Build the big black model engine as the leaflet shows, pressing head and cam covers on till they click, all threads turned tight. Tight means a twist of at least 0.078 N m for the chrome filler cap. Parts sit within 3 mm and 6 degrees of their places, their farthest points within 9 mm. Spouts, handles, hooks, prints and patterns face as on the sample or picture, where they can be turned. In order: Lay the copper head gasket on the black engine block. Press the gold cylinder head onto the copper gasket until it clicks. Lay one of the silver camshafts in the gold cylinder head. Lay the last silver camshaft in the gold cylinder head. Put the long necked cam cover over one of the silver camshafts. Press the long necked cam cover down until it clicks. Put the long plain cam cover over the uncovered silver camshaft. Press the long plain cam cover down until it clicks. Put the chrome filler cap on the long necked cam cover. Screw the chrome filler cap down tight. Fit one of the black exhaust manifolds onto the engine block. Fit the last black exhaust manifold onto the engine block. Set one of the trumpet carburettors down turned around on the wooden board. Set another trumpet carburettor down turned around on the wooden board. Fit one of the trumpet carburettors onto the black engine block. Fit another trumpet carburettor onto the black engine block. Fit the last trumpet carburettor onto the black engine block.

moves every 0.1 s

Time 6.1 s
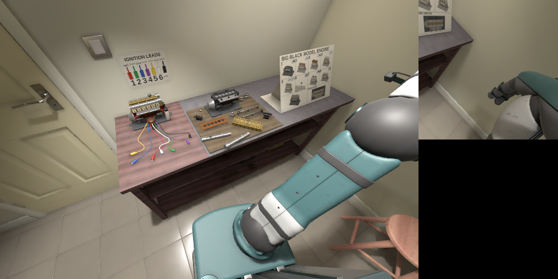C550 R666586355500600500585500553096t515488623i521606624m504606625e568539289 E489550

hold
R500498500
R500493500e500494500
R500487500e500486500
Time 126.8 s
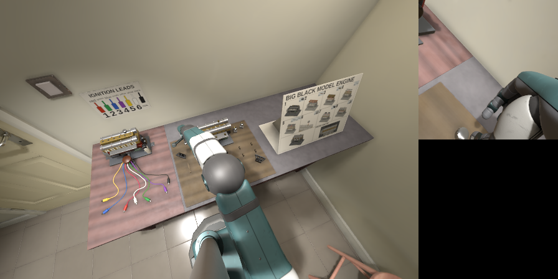C560 R460688362500600500456500590012t516527623i516565624m506544573e507582275 E571560

Rt499496501i499505501m500500501
hold
Rm500500502
R501505499t500497501
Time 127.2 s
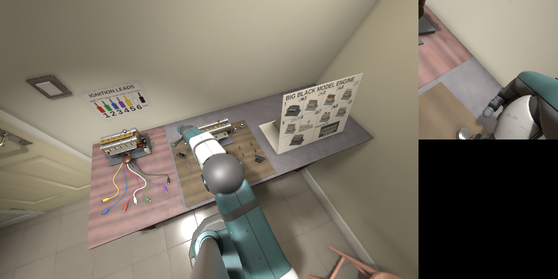C560 R460688363500600500456500590018t515524624i515570625m506544574e507582275 E571560

R501515500
R501523500i500501500
R500524500
R500521500
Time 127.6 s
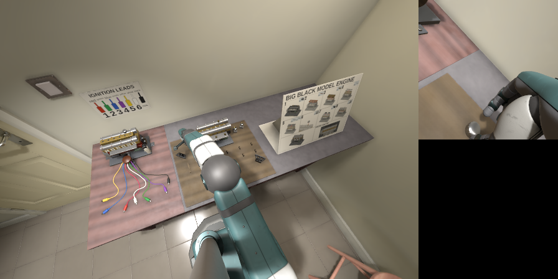C560 R460697362500600500456500590019t515523625i515571625m506544574e506588277 E571560

R500515499
R500509499
R500504500
hold
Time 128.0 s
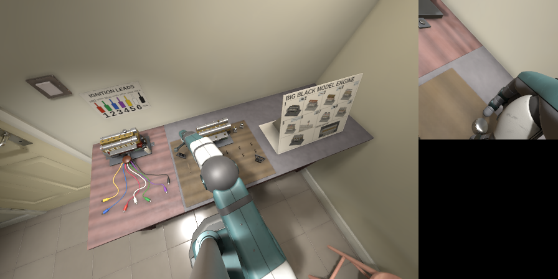C560 R460701363500600500456500590019t515523625i515571625m506544574e506591278 E571560

hold
Rt500506500i500495500
hold
Rt500506500i500495500
Rt500506500i500495500
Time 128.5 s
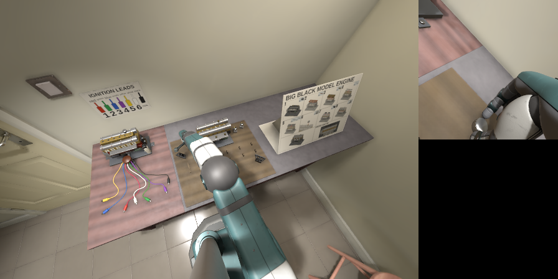C560 R460701363500600500456500590012t515528625i515566625m506544574e506591278 E571560

Rt500505500i500495500
Rt500505500i500495500
Rt500502499i500498499
Rt500504498i500496498m500500498
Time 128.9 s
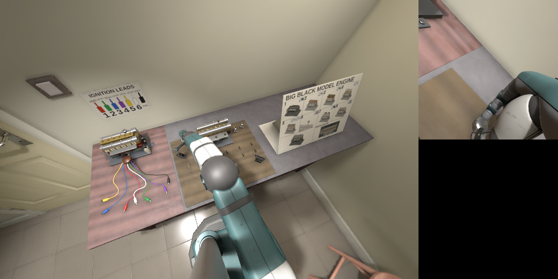C560 R460701363500600500456500590007t515531625i515564626m506544574e506591278 E571560

Rm500500497
Rt500507499i501494499
Rm500500497
hold
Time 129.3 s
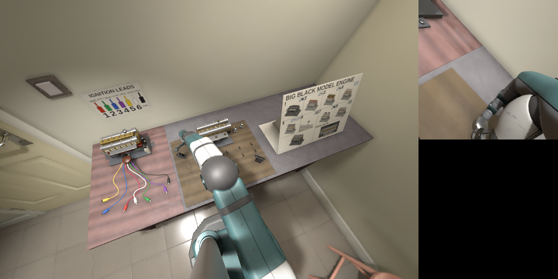C560 R460701363500600500456500590007t515532625i515563625m506544571e506591278 E571560

Rm500500497
R500497500
R500494500
R500487499
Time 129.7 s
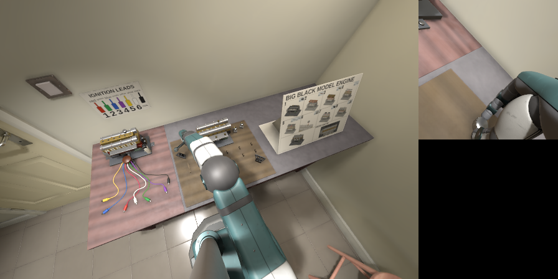C560 R460700363500600500456500590007t515532625i515563626m506544569e506590278 E571560

R500478499
R500466500
R501454500
R502444501
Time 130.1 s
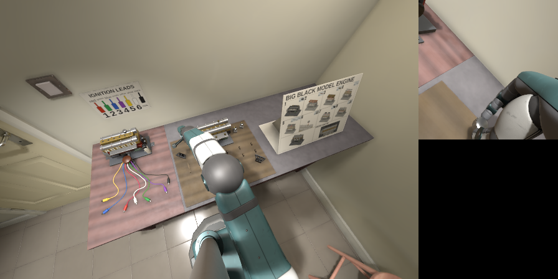C560 R460687363500600500456500590007t515532625i515563626m506544569e507581275 E571560

R505439502
R513440505499502500500
R524444509499504500500
R537457514500506500500
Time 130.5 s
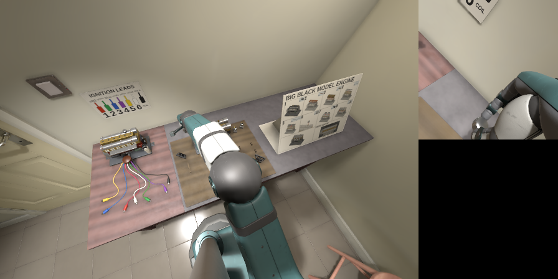C560 R466662365500600500459500591007t515532625i515563626m506544569e513567269 E571560

R549474517500508500500
R557488519500510500500
R561496518499511500500
R561498516500510500500
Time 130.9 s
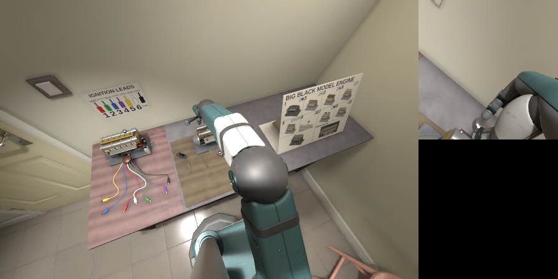C560 R487655372500600500472500596007t515532625i515563626m506544569e522562270 E571560

R561499513500510500500
R554500510500508500500
R542501507500506500500
R527500504500504500500
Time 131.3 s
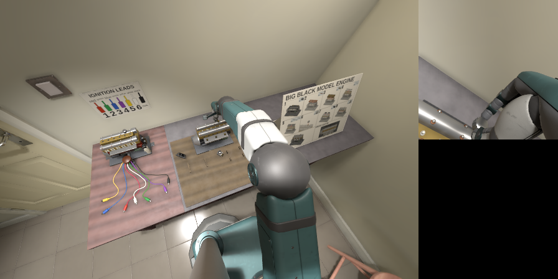C560 R508655376500600500484500599007t515532625i515563626m506544569e530561271 E571560

R513500501
hold
hold
hold
R501504500501502501500
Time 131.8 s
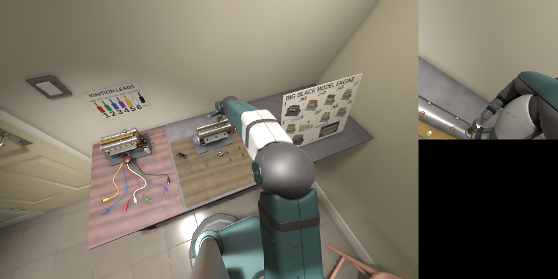C560 R512655377500600500485500599007t515532625i515563626m506544569e532561271 E571560

R502508499501503502500
R502509499501502502500
R501508500501501501500
R500507500
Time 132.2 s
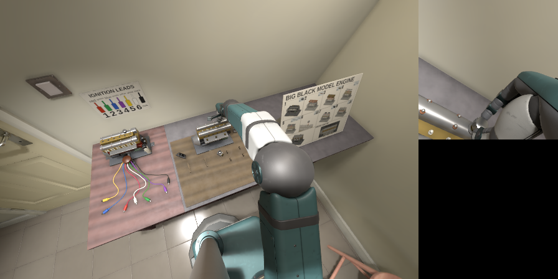C560 R512658377498600501488498599007t515532625i515563626m506544569e532562272 E571560

R500506499
R500504500
hold
hold
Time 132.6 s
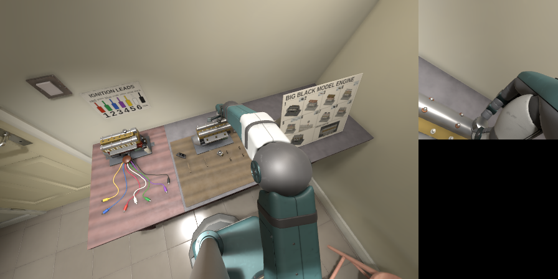C560 R512660377497600502489498599006t515532625i515563626m506544569e532563273 E571560

Rt500504499i500496499m500500501
Rt500498500i500502500m500500502
Rt500495500i500505500m500500503
Rt497496500i504504500m500500503
Rt491499500i509501500m500500503
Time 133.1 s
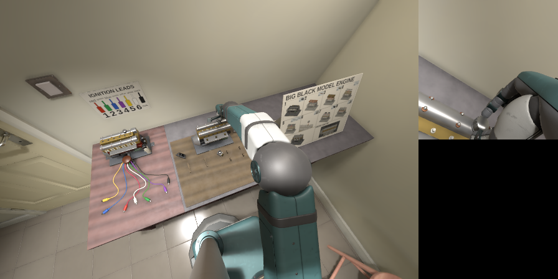C560 R512660377497600501489498599012t514528625i517567626m506544572e532563272 E571560

Rt487504500i513496500
Rt487507500i511494500m500501502
Rt494508500i506493500
Rt500508499i499493499
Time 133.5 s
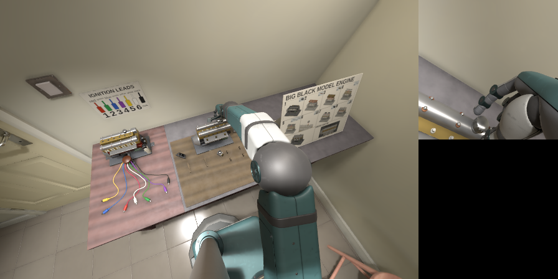C560 R512660377497600502488498599003t501534625i530561626m506545574e532563273 E571560

Rt505508500i496493499m500500501
Rt506505500i496495499
Rm500500501
Rt505502500i497497499
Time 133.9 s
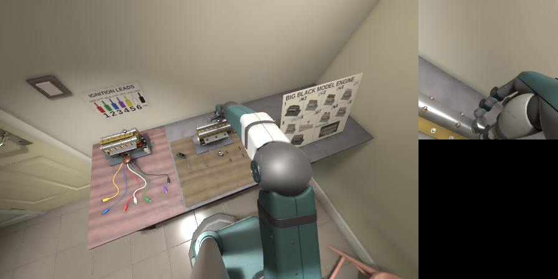C560 R512660377497600502488498599000t504537625i527558626m506545575e532563273 E571560

Rt506501500i496498499m500500501
Rt507501499i494499499
Rt508501499i494498499
Rt509502499i494498499
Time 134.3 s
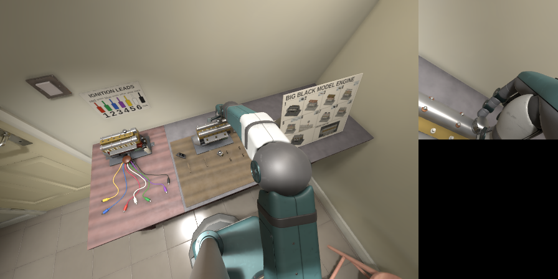C560 R512660377497600502488498599004t509534625i521562626m506545576e532563273 E571560

Rt509503499i495497499
Ri496496499
Rt505500500i497501500
Rt503498500i498503500
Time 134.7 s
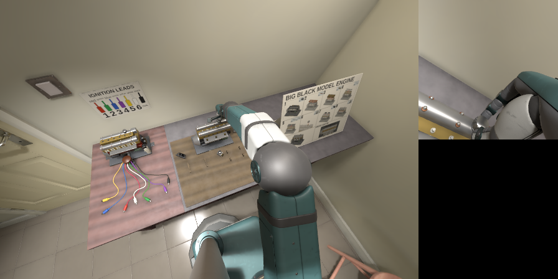C560 R512660377497600502488498599008t515531626i515563626m506545576e532563273 E571560

Rt502496500i499505500
Rt500496499i501504499
Rt493498500i506502500
Rt487502500i511498500
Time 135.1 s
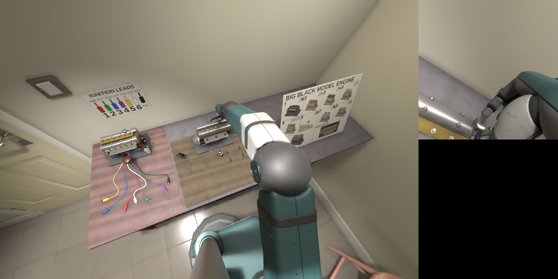C560 R512660377497600502488498599013t513528625i518567626m506545576e532563273 E571560

Rt485506500i513495500
Rt490508499i509493499
Rt497508499i503493499
Rt504508499i498493499
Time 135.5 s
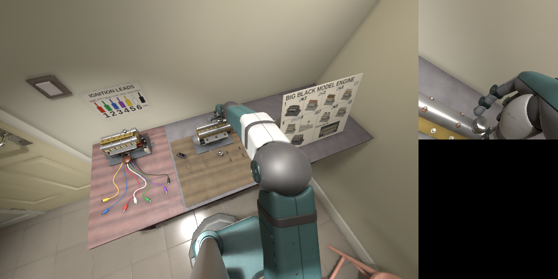C560 R512660377497600502488498599001t501536625i529559625m506545576e532563273 E571560

Rt506507500i496493500
Rt506504500i497496500
Rt505502500i497497499
Rt505501500i496498499
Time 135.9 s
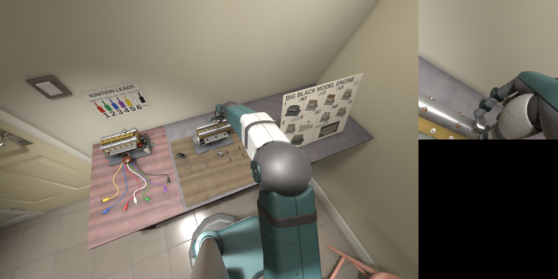C560 R512660377497600502488498599000t504537625i526559626m506545576e532563273 E571560

Rt507501499i495499498
Rt508501499i494499498
Rt509502499i494498499
Rt509503499i494497499
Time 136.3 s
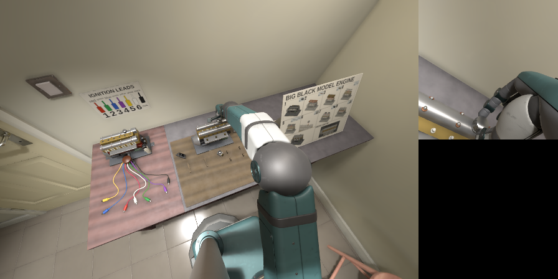C560 R512660377497600502488498599006t510533625i519562626m506545576e532563273 E571560

Rt508504499i495496499
Rt507505499
Rt504499500i499502500
Rt502496500i499505500
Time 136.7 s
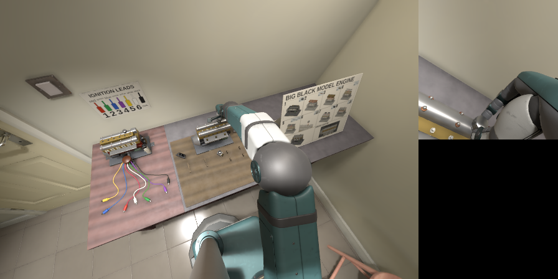C560 R512660377497600502488498599008t515531625i515564626m506545576e532563273 E571560

hold
Rt496497500i504503500
Rt490501500i510499500
Rt486505500i514495500
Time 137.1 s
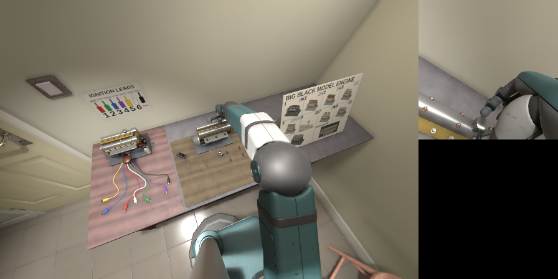C560 R512660377497600502488498599012t510528626i521567626m506545576e532563273 E571560

Rt487507499i512494500
Rt494508499i505493499
Rt501508499i499493499
Rt505507500i495493499
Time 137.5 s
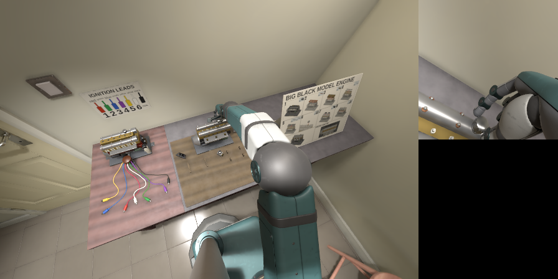C560 R512660377497600502488498599000t502537625i528558625m506545576e532563273 E571560

Rt506504500
hold
Rt505502500i497498499
Rt506501500i496498499
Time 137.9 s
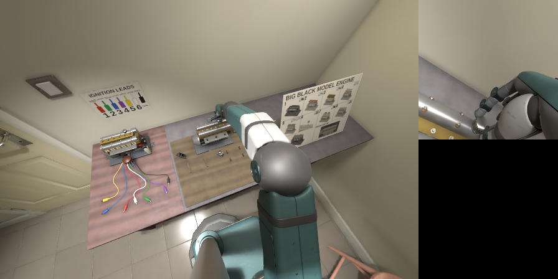C560 R512660377497600502488498599001t504536625i526559626m506545576e532563273 E571560

Rt508501499i495499498
Rt509502499i494498499
Rt509503499i494497499
R500500499t508504499i494497499
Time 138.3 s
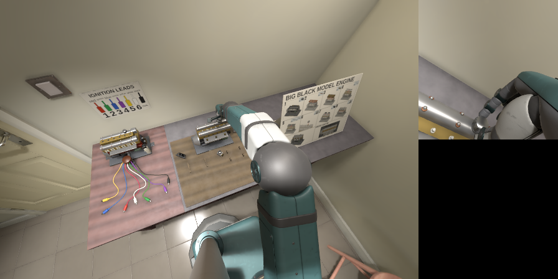C560 R512660377497600502488498599006t512533625i518562626m506545576e532563273 E571560

Rt507504499
Rt504499500i498501500
Rt503497500i499503500
Rt502495500i499505500
